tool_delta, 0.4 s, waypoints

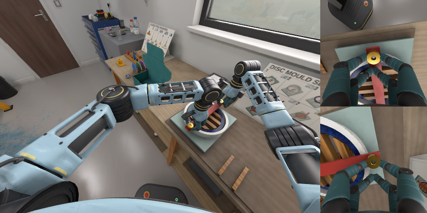R 372 462 420, 1 100 -1, 90 0 43, 20, tips 18 -18 130, 19 18 130, -19 5 131, -19 -4 131. L 165 462 284, 0 100 0, -50 0 87, 21, tips 20 18 130, 19 -19 131, -19 -5 131, -19 4 131. Base. Camera 557, 0 76 65, 100 0 0

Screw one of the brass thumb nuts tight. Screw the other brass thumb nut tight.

R506495498501501527485t500523489i500465479m500464473r500534472 L500500500500500501485t499476489i500536479m500535473r500465472 B500500500
